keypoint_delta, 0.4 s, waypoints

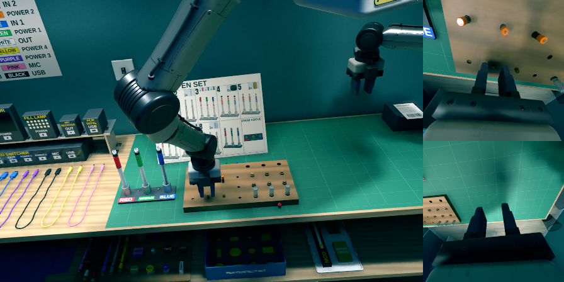R 448 522 1004, 0 100 0, 100 0 9, 32. L -81 714 779, 0 100 0, 100 0 1, 24. Base. Camera 770, -5 56 83, 100 9 0

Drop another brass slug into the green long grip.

R500500500 L501517500 B500500500
